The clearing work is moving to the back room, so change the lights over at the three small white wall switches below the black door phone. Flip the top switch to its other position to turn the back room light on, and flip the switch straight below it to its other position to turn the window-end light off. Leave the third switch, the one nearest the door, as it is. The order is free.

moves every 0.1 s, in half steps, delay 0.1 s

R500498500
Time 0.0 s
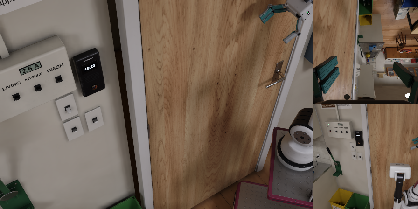C551 R597736521426556463545500410120e668726463

Re511502504
Re528508511
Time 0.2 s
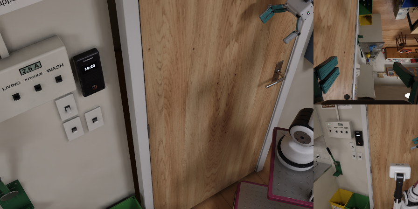C551 R597736521426556463545500410120e668726463

Re539512517
Re542514520
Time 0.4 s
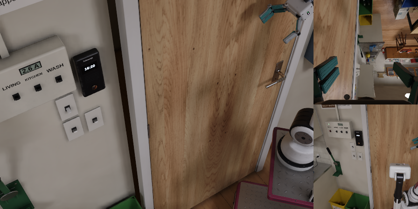C551 R597736521426556463545500410120e670726465

Re543514522
Re542516524
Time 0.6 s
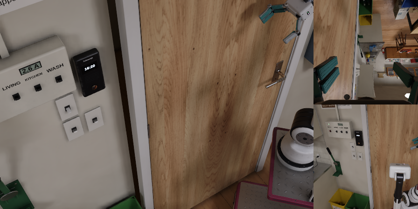C551 R597736521426556463545500410120e675728467

Re543518527
Re542520531
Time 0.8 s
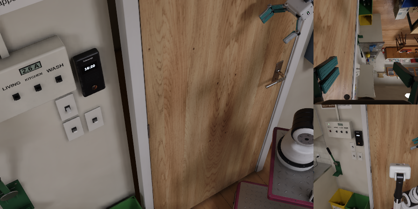C551 R597736521426556463545500411120e679729469

Re541520533
Re539522534
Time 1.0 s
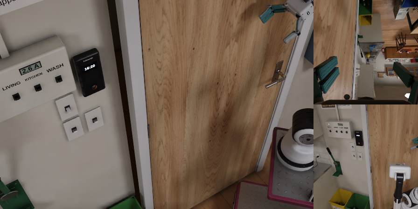C551 R597736521426556463545500411120e684731473

Re538522536
Re535524539
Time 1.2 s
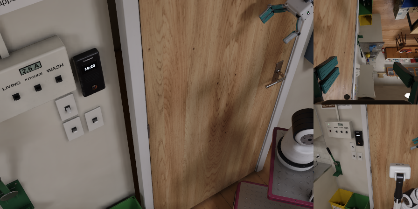C551 R597736521426556463545500410120e688734477

Re534524540
Re533526542
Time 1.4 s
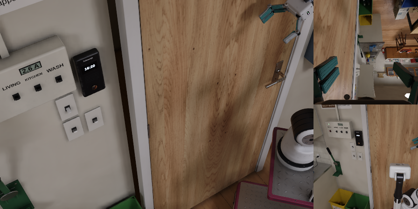C551 R597736521426556463545500410120e692736481

Re531526544
R494502493504498501500e522522534
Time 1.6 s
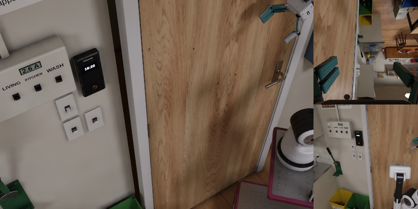C551 R597736521426556463545500410120e696739485

R480508484512496502500e510510512
R464516471523496502500e502502494
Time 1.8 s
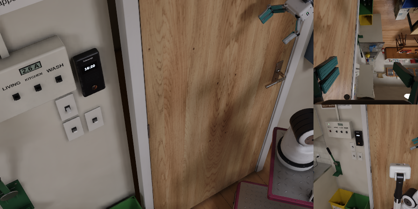C551 R596737520426556464545502411120e698741489

R451526460531494503500
R444532451535490504500
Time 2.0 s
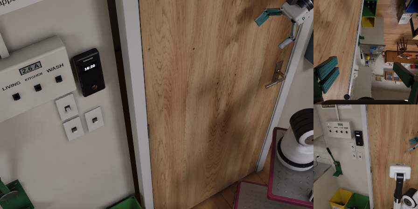C551 R591739517426559468547511412120e698742489

R441532448535488504500
R441532446535488504500
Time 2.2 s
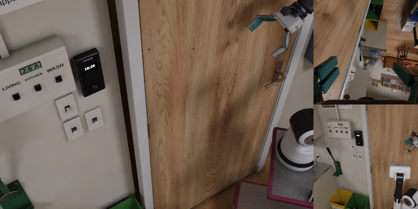C551 R585743512426562473550523417120e698741487

R441534446537488503500e490490492
R439534445537488503500
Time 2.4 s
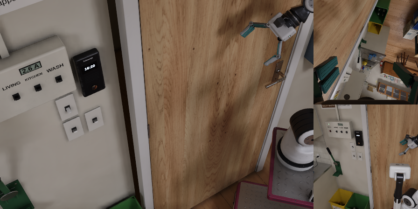C551 R578747506427565478554534423120e697740486

R439534445535486503500
R437534445533486502500
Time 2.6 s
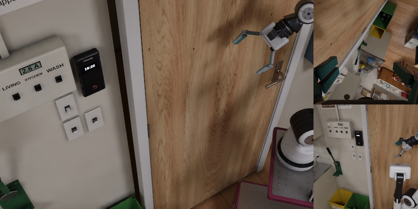C551 R571751500427567484557545431120e695739485

R437534446533486502500
R436534448533484502500
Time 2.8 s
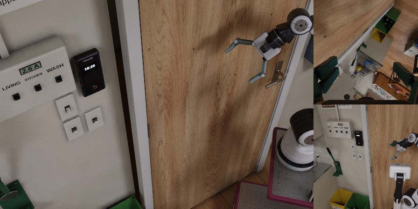C551 R564755494428568489560554441120e692736484

R434534448533484502500
R434536449533484502500e450474492
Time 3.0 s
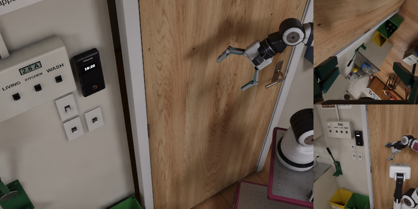C551 R557759489428569493563561452120e687733482

R433534451533484502500e444474490
R432534453533484502500e438472483
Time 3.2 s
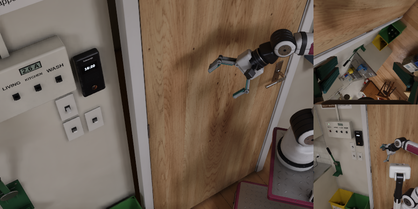C551 R549763483428570498566566464120e682730481

R431534455534484500500e433472479
R431534457534484500500
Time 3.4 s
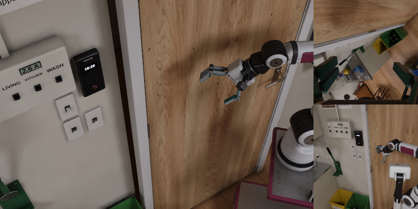C551 R542767478428570503568570477120e675727479

R428534458532486499500
R427534460532486499500
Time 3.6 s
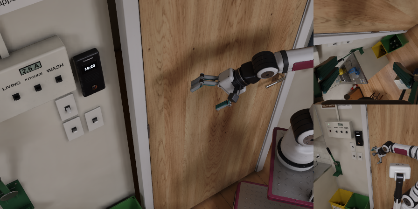C551 R534771474429570508569572490120e667724477

R426534464534484500500
R427534466536484501500
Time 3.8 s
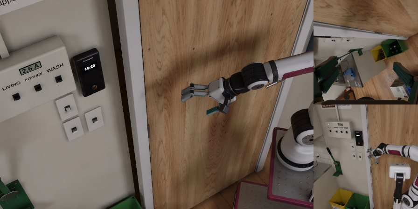C551 R526775469429569513570572503120e658722474

R428532469535486503500
R428530471535488504500
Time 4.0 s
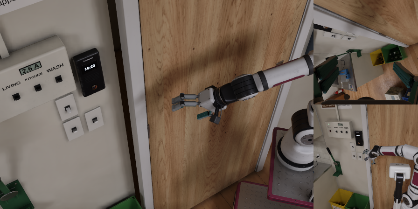C551 R518779466428567518569570517120e648721473

R428530475535488504500
R427530477535488503500
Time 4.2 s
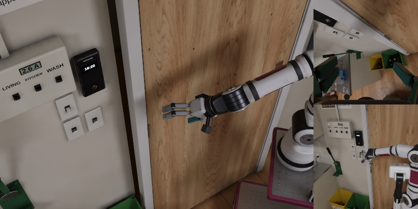C551 R509783463426564523568568529120e638720473

R429528480535490503500
R430526480537492505500e401518495
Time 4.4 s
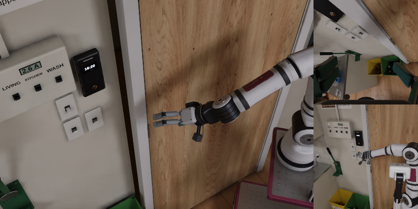C551 R501787460425560528566563541120e627721474

R430526482537492503500
R429526484538492501500
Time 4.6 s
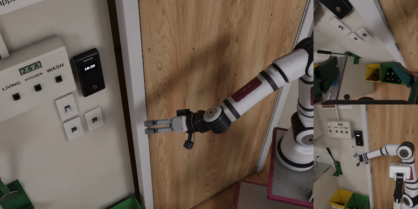C551 R493790458424555534564558551120e616723474

R429526490538494501500
R430526489538496501500
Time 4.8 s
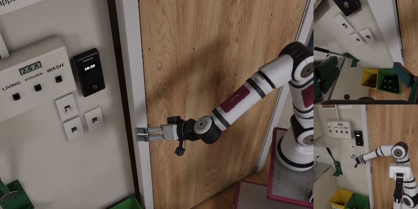C551 R485793457423550539563549560120e605726473

R431524491539496500500
R430524493537496497500
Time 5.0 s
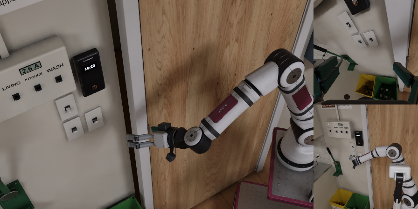C551 R478796455423545545562540567120e595730471

R430524497537498497500
R429524497538500495500
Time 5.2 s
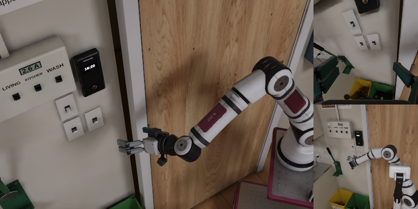C551 R470799455423539550562529573120e586736468

R429524497537500493500
R434522499533500493500
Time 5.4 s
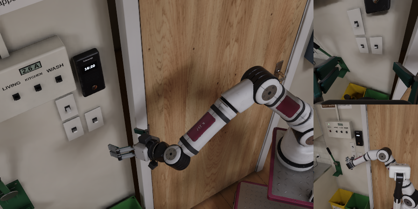C551 R462802455424534556563516576120e577742464

R446518501526500493500
R467510503518500496500
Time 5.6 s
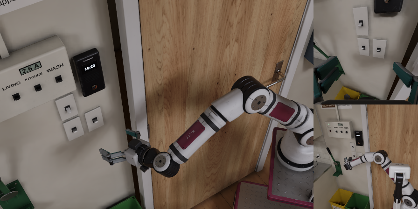C551 R454805454425530560564505577120e570750460

R486500503509500499500
R499496502
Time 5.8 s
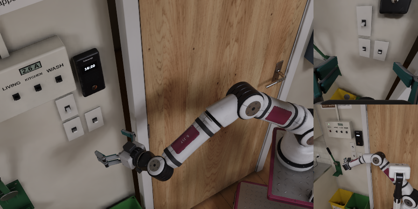C551 R451807455426528561564500577120e566754458

hold
hold
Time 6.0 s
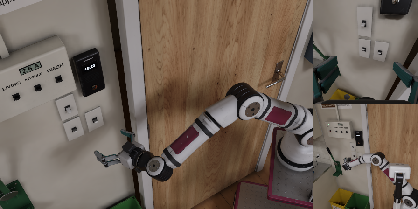C551 R451806455426527562564500577120e566755458

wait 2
R503492503
hold
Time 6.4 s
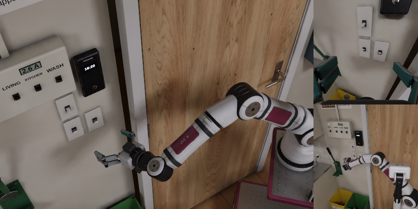C551 R451806455426527561564500577120e566755458

R503494503
hold
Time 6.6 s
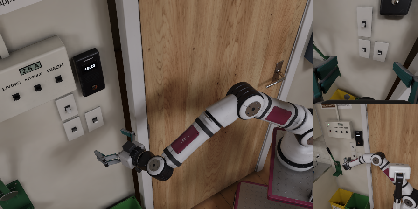C551 R451806455426527561564500577120e566754458

hold
R482494515501500503460
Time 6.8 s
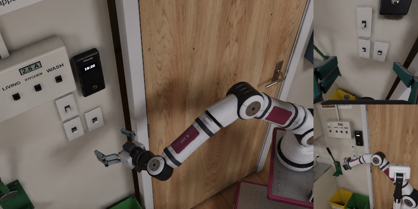C551 R451806455426527561564500577120e566754458

R458490527503500503460
R438490539503500503460
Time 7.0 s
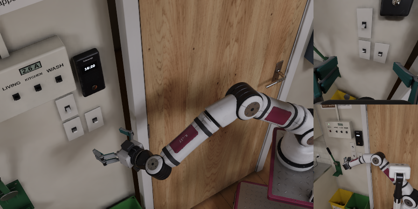C551 R448805457426526562564500577117e566755458

R431486542502500505460
R425486551504500508460e456554515
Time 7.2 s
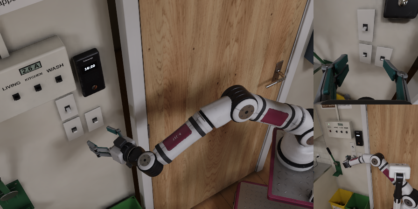C551 R441805461426525562564500577072e562759459

R425488553505500508460
R428488554504498506460
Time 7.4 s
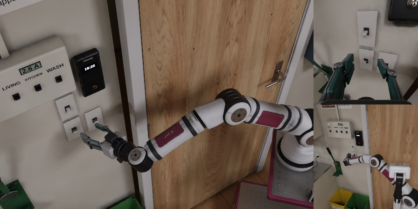C551 R433804466425522563565500576047e558765461

R436488551504498506466
R447488551
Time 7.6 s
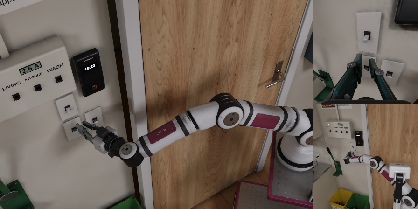C551 R425803472425520563564500577014e553772462

R457494546
R473492537501498503500
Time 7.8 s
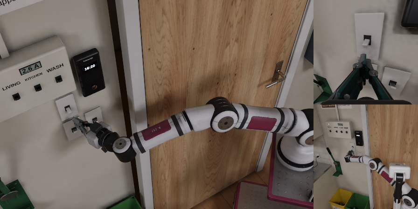C551 R419802478425519563565500576000e550778463

R484492526
R494482515
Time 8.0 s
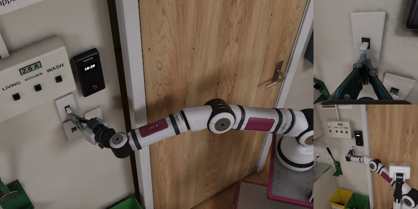C551 R417802481424518563564500577000e548782464

R500474506
R501466503
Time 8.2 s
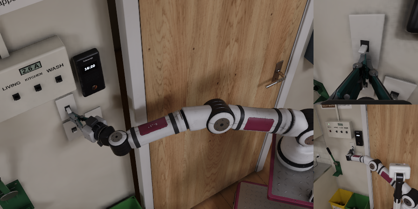C551 R416801482424518563564500577000e547783465

R501468503
R500468504
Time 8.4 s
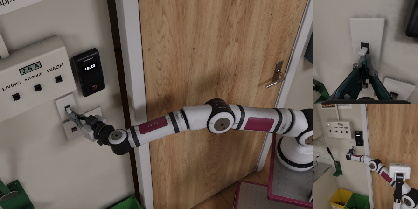C551 R416799482424518563564500577000e548783465

hold
hold
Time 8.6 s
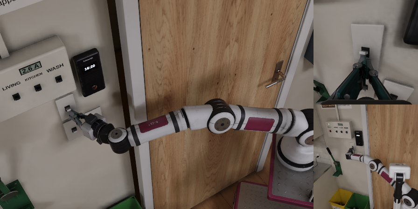C551 R416797482424518563564500577000e548782465

R504524501511502515500
R504560500522502527500
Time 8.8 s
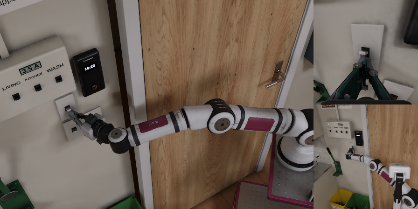C551 R416798482424516563564500577000e548782465

R502588501525500531500e485552484
R499582508524498528500
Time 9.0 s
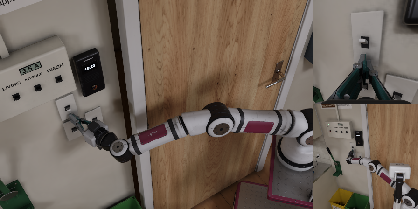C551 R416806482423502564564500577000e547785463

R500562506515498518500
R500540504
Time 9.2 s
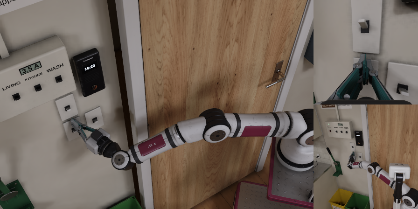C551 R416815482423490563564500577000e545792462

R500526504
R500522504
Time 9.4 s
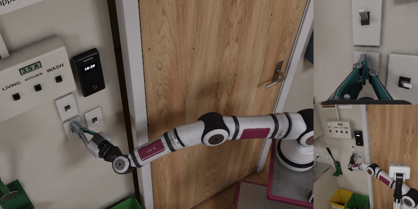C551 R416818482424487563564500577000e544796461

R500516504
R502504505
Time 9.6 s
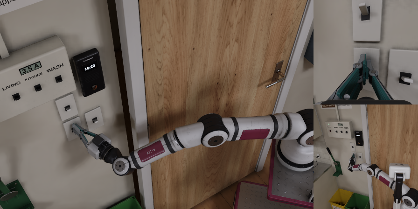C551 R416820482424487563564500577000e543798461

hold
hold
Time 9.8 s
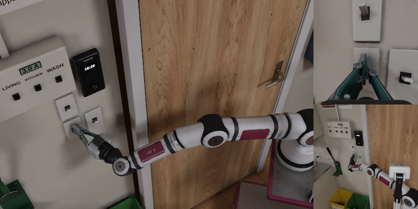C551 R416820482423487563564500577000e543798460

R514498486495502492500
R526492465489502485540
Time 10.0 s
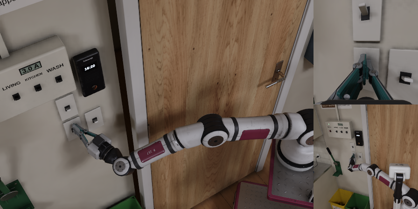C551 R416820482424488563564500577000e543798460

R542480452481500478540
R553472456476500472540
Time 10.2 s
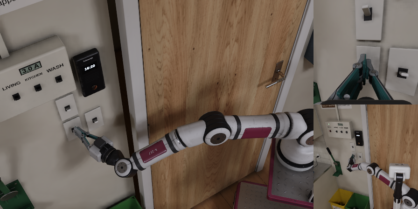C551 R419820477423496564564500577004e545793459

R557470455475500469540
R558472453473500469540
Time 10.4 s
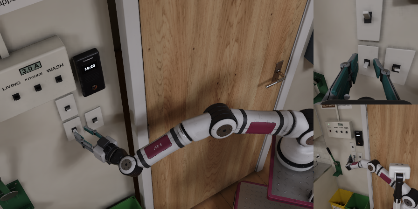C551 R425817472423510563564500577047e549782459

R555472455473502469540
R555472456476502467540
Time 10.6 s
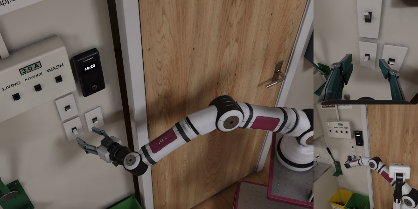C551 R431814467425525562564501577076e553773460

R549476461476500467532
R541480470476500472500e513474522
